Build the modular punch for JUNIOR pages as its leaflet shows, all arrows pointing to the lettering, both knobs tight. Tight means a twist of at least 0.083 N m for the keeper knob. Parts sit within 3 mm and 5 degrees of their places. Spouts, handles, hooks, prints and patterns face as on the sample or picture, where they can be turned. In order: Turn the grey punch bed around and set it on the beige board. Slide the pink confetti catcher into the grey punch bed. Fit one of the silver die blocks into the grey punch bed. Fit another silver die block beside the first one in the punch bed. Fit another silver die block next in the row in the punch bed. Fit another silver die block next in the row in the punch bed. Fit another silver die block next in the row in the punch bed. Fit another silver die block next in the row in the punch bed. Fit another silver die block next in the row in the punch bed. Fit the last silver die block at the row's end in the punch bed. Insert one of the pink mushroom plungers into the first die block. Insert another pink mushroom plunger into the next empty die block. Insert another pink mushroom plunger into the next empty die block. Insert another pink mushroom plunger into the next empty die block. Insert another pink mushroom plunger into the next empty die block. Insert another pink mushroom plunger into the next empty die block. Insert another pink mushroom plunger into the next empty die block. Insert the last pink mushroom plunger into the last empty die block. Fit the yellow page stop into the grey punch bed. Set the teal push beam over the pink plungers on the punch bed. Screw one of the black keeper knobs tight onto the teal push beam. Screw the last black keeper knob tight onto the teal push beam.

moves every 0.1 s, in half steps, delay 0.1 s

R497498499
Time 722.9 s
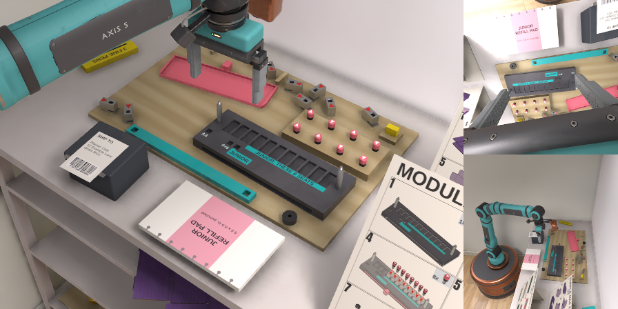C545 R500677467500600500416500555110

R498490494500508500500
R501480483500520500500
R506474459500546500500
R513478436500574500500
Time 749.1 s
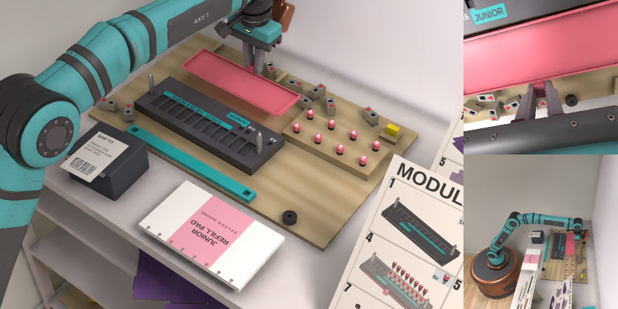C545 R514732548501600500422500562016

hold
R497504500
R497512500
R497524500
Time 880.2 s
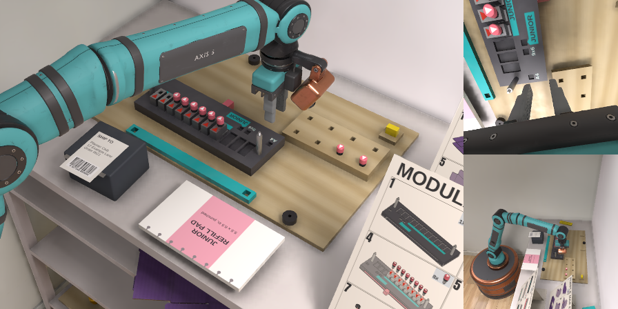C545 R527724501500600500556500583029

R635500440500494500500
R632502439
R619514444499496498500
R596530454499496498500
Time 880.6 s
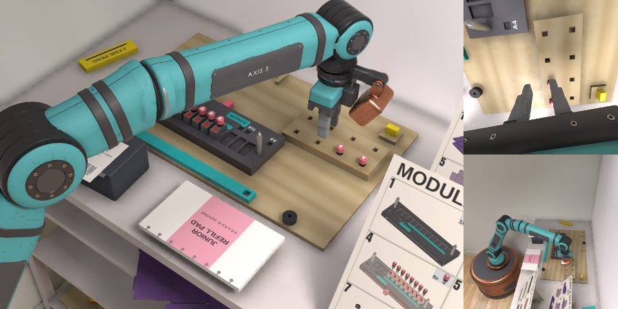C545 R552725490499600500553500585029

R566538469
R538534482
R515522491
hold
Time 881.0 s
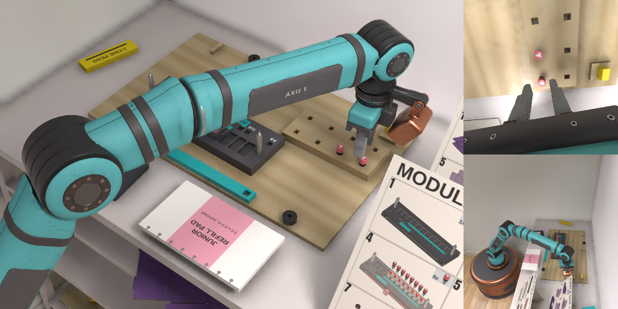C545 R566731484499600500551500586029

R499502498
hold
hold
hold
hold
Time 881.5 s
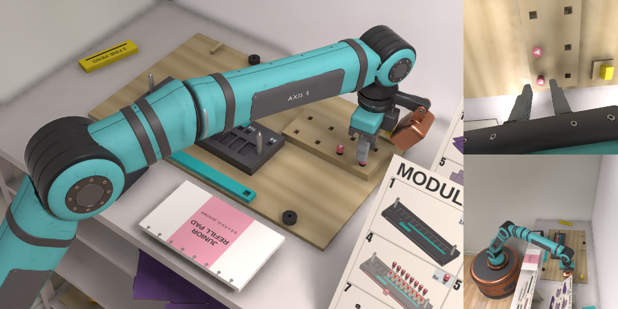C545 R567733483500600500551500586029

R496496500
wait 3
R498500501
R497506502
R497514502
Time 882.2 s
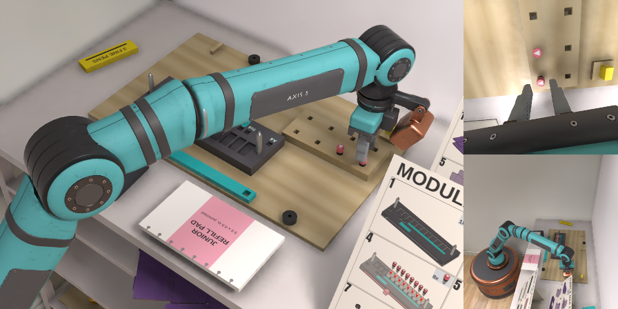C545 R567733484500600500551500586029

R497518499
R497518499
R497518499
R497512499
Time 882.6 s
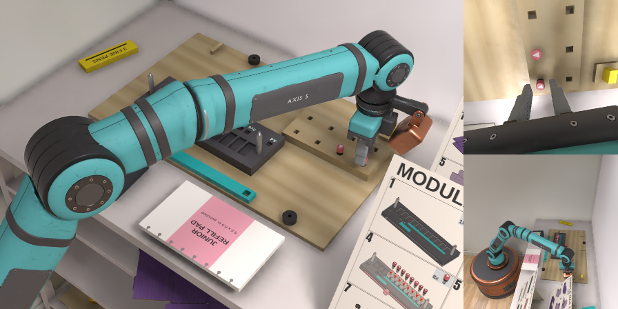C545 R567736484500600500551500586029

R497508499
hold
R497500499500500500479
hold
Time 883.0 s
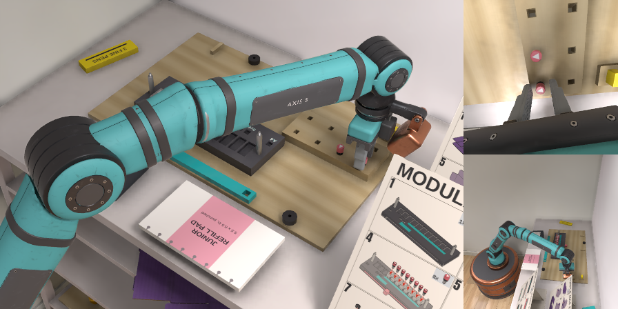C545 R567738484500600500551500586029

hold
hold
R497496499
R497496499500512500495
R497494499500524500500
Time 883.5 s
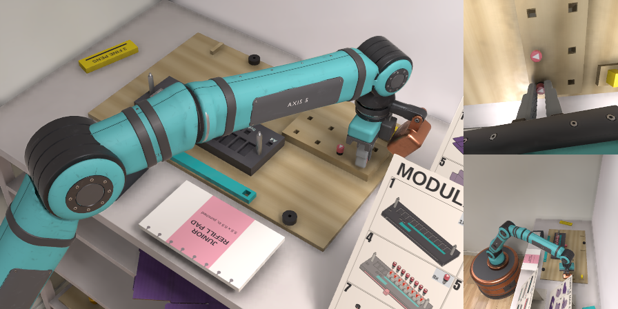C545 R567738484500600500552500586013

R497492499502522499500
R499490498
R499484498
R497476500
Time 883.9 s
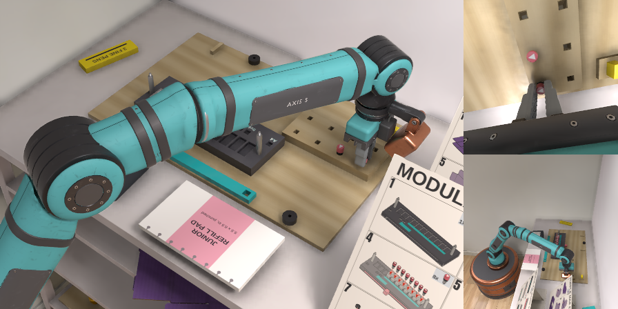C545 R567738484500600500561500580013

R497464500
R496452501499498498500
R484434505499488498500
R465420514500472500500
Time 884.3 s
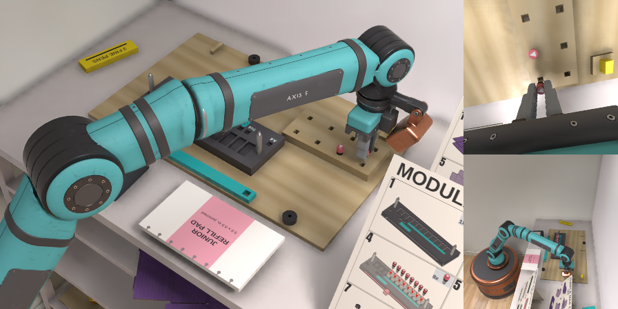C545 R567733484500600500560500580013

R434428528500444500500
R406452543500418500500
R384478555500398500500
R372490557500386500500
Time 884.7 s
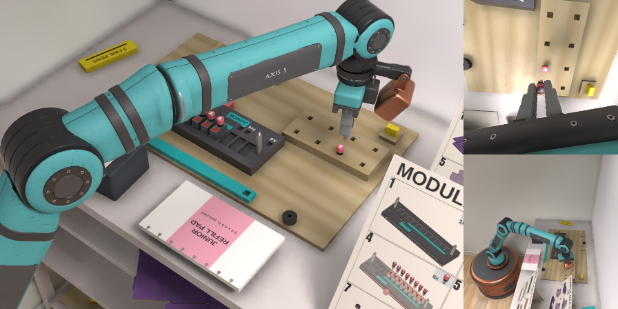C545 R557721488500600500534500594013

R367494559500382500500
R364496560500380500500
R365496560502380502500
R365498561501380503500
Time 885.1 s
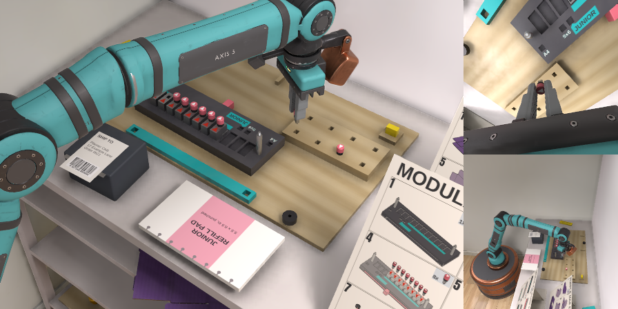C545 R531720500501600500455501589013

R366496560502380501500
R366498562500380500500
R366496561500378500500
R365496561501378502500
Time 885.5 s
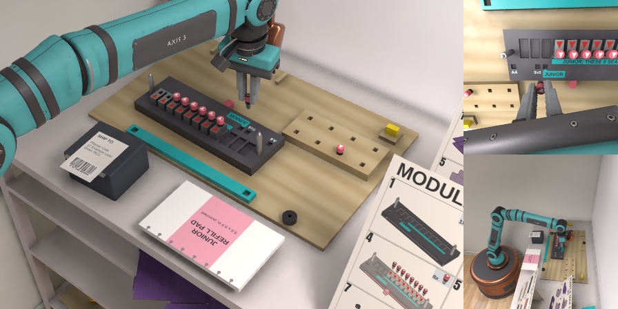C545 R510720510501600500410501543013

R365496560501380502500
R366496561500382502500
R374498559500386502500
R385500554499396502500
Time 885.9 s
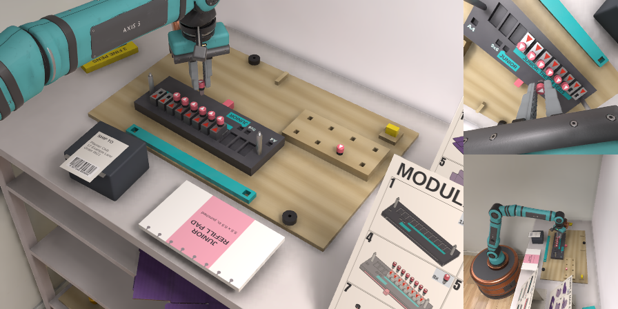C545 R484720522500600500408500461013

R412508539502420501500
R440518527502446501500
R471526513501472501500
R488524505
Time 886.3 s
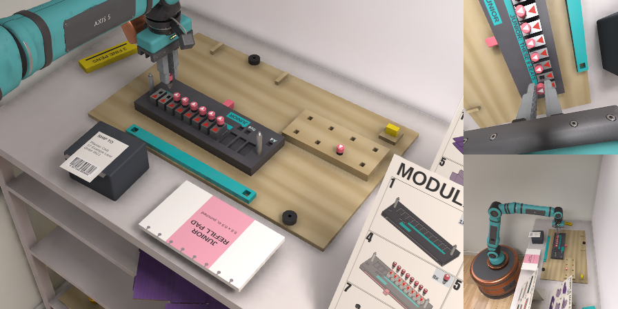C545 R469722529500600500435500424013

R497516500
hold
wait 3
R500498497
R502498496
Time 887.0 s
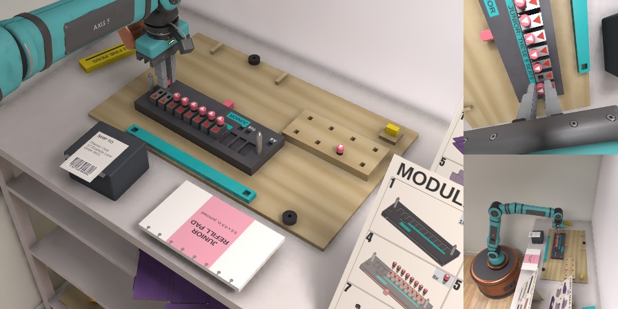C545 R468726530500600500437500422013

hold
R502498499
hold
hold
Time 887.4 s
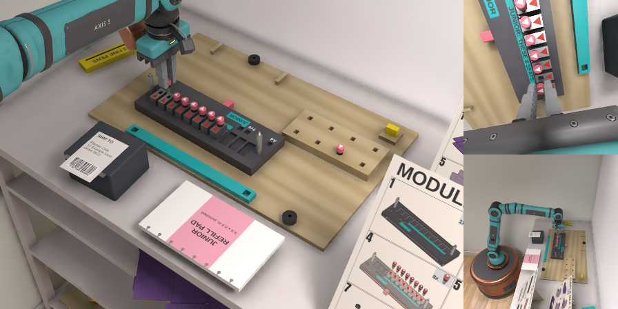C545 R468726529500600500437500422013

hold
R497502497500498500500
R497506497
R497510497
R499514498
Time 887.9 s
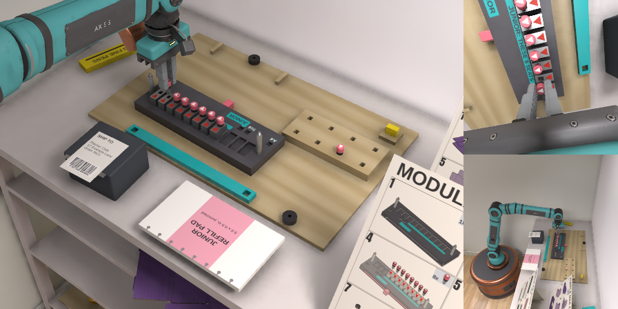C545 R468727529500600500438500422013

R499518498
R499520498
R499518498
R499514498
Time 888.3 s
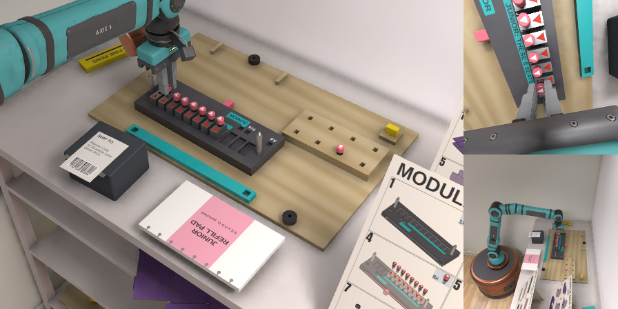C545 R468730529500600500438500422013

R499510498
R500508497
hold
hold
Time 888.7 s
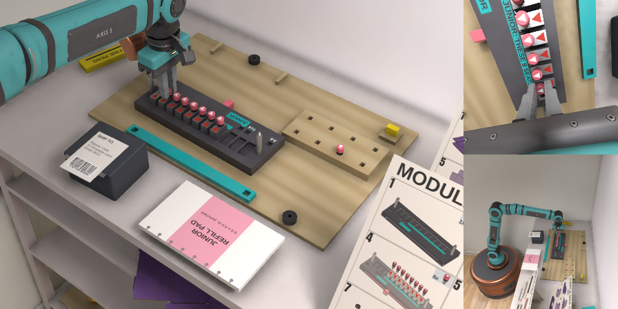C545 R468732529500600500438500422013

hold
R499500498500500500513
hold
hold
hold
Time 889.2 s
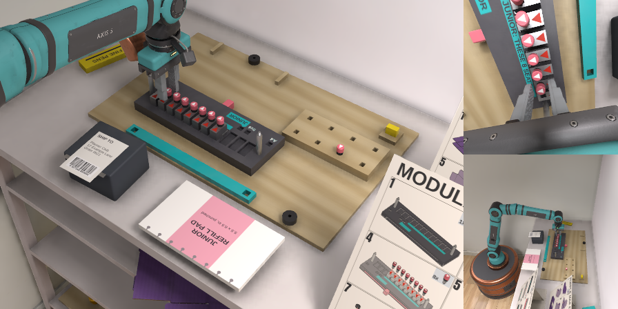C545 R468733529500600500438500422026

R499496498
R499490498
R500482500
R499470498
R502460499
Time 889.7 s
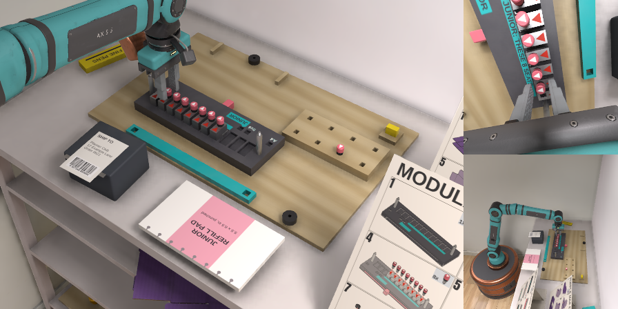C545 R468732529500600500438500422026

R509458493
R524464489500500500503
R548478477
R574488467
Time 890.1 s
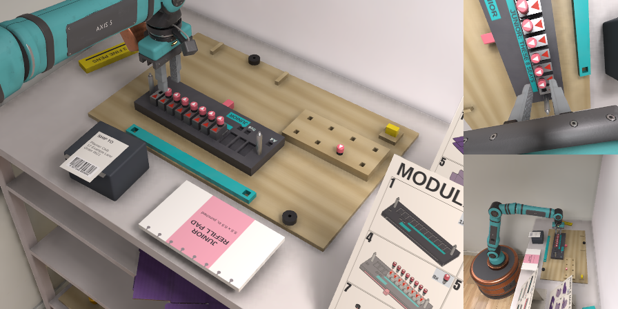C545 R469726529500600500438500422029

R600496456
R619498447
R629498441
R631498440499498498500
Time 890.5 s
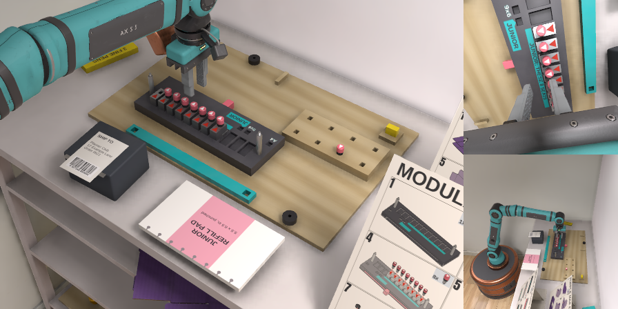C545 R483724523499600500438500422029

R632498441
R631498443
R631498441
R631498441
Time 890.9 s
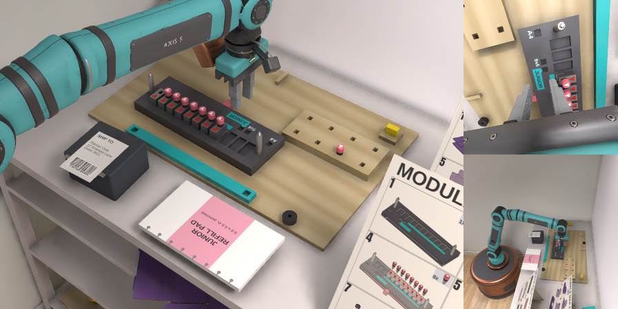C545 R510724511499600500439499421029

R631498441
R630498442
R627502445
R618508447
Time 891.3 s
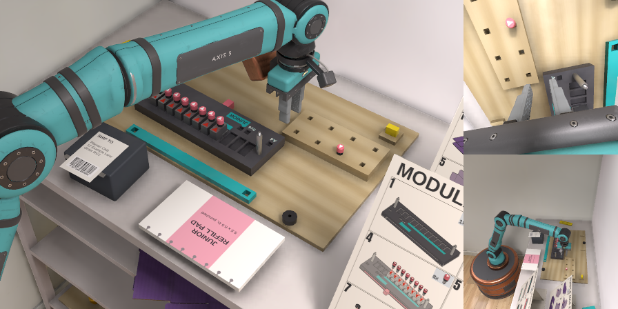C545 R534724501499600500439499421029

R598522457
R575534467
R545536480
R521528488
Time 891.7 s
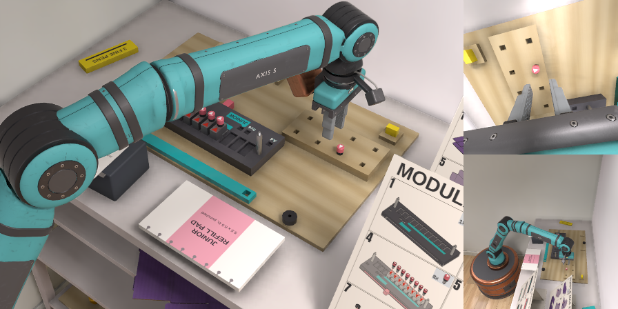C545 R553728493499600500439499421029

R506514495
R500504497
hold
hold
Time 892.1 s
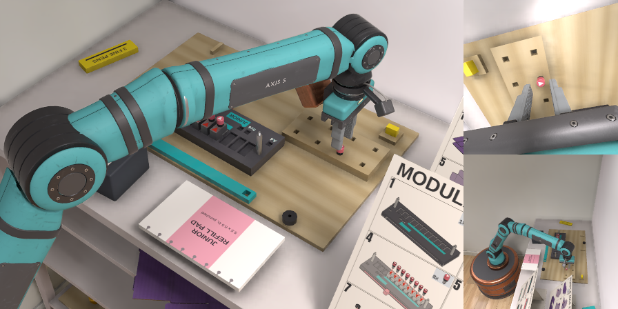C545 R557732491500600500439499421029

hold
hold
hold
R496496501
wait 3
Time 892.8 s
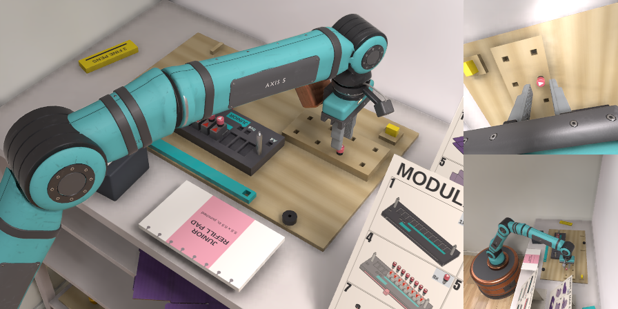C545 R556732492500600499439499421029

R496500498502498499500
R496506498
R496512498
R497518500
R497522500
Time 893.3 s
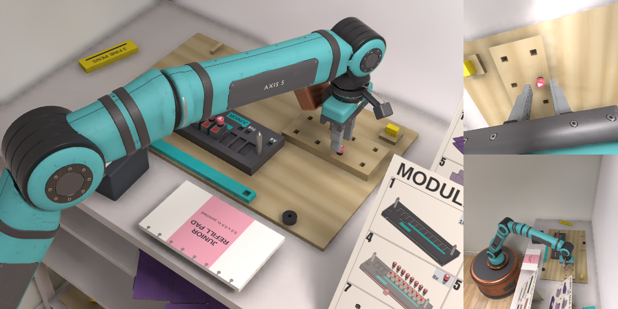C545 R556734491500600500439500421029

R497520500
R497512500
R497506500
R497502500
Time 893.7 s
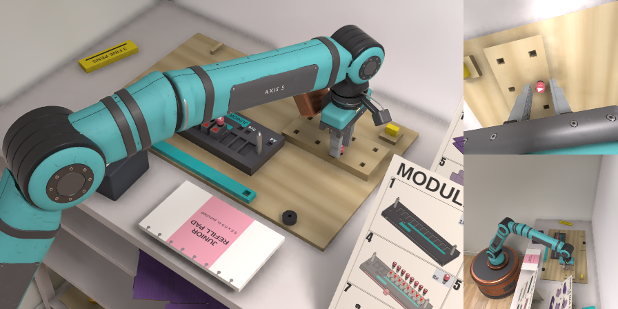C545 R556738492500600500439500421029

R497500500500500500479
hold
hold
hold
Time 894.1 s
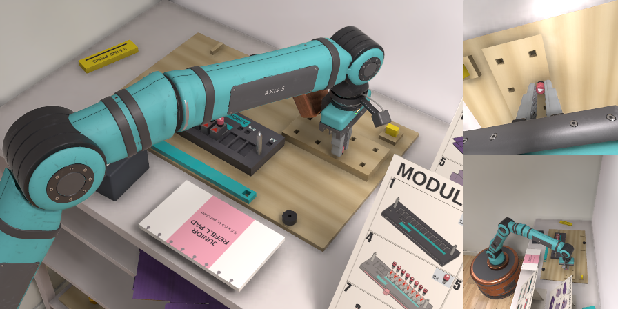C545 R556738492500600500439500421014

hold
R497494500500500500495
R497492500
R497484500
R499476498
R499464498
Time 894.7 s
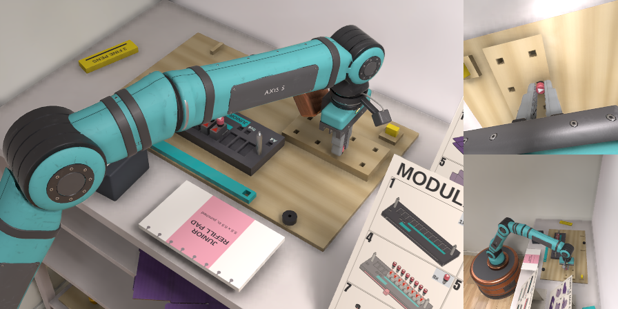C545 R556738492500600500439500421013

R496452501500502500500
R485434507500512500500
R467420513500528500500
R439428526500556500500
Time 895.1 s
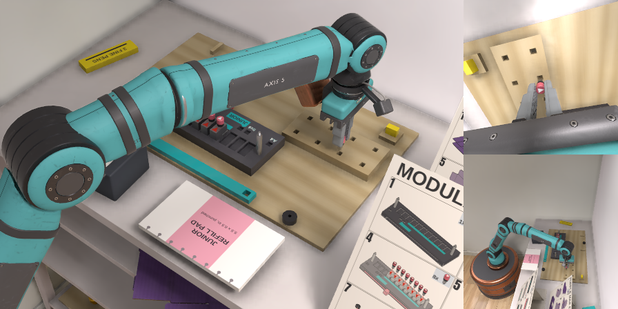C545 R556730492500600500438500422013

R413450537500584500500
R392476547500604500500
R383488552500612500500
R379494553500614500500
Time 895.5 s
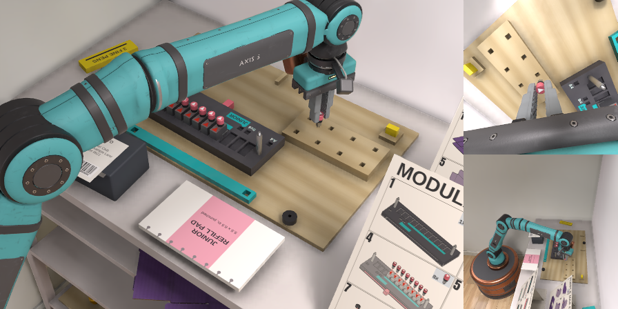C545 R542721498500600500410500457013

R380496552500616500500
R379498551502616500500
R380498551502616500500
R380496552502616499500
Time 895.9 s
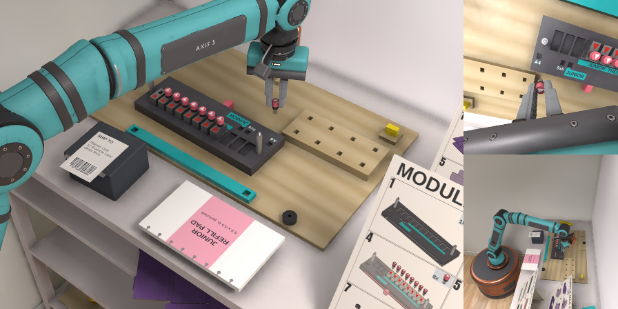C545 R521720507500600500404500527013

R383496552500614500500
R383498551500612500500
R384496549500612500500
R386496549500612500500
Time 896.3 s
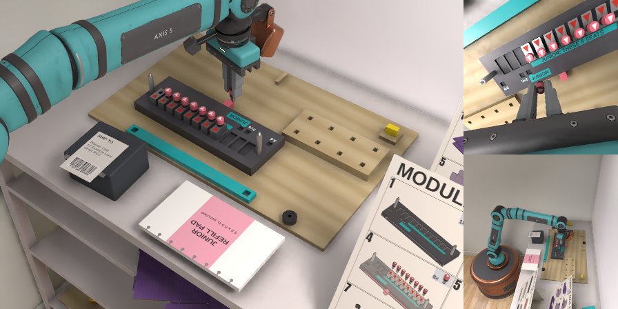C545 R500720517500600500444500583013

R386496550500612500500
R387498550500610500500
R388498549500608502500
R396500543502602502500
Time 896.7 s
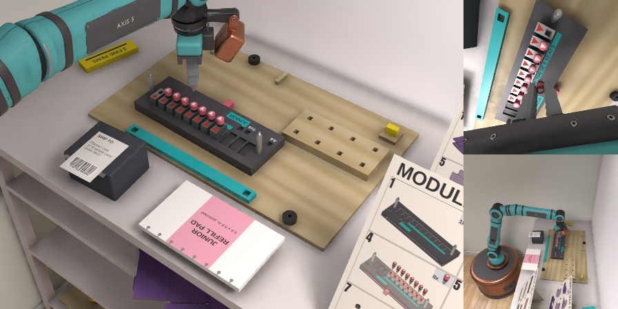C545 R480720526501600499510501599013

R418508533502580501500
R445520523500554500500
R474526511498528501500
R491524504
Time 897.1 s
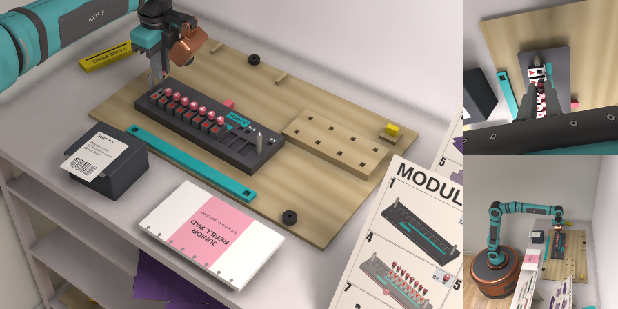C545 R464722533500600500559500581013

R499514498
hold
hold
hold
